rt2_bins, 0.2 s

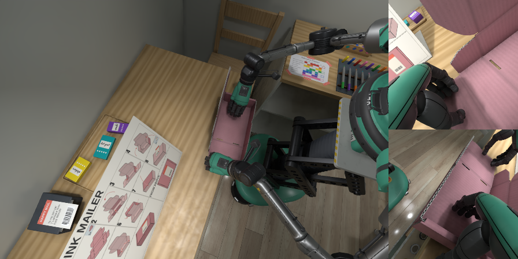R 408 -65 824, 2 -15 -99, -8 98 -16, 85, tips 15 -4 124, 21 97 125, 5 95 125, -12 98 121, -27 98 106. L 416 226 821, -5 -14 -99, -100 6 5, 33, tips 15 -23 124, 21 -71 125, 4 -72 126, -12 -71 122, -28 -73 109. Base. Camera 472 417 1570, 11 -36 -93, -93 -36 2

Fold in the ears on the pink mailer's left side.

0 128 128 128 128 128 128 18 128 128 128 128 128 128 127 129 128 128 128 128 128 128 128 128 128 135 125 129 129 127 128 133 128 128 124 127 128 124 127 128 124 128 128 123 128 128 128 128
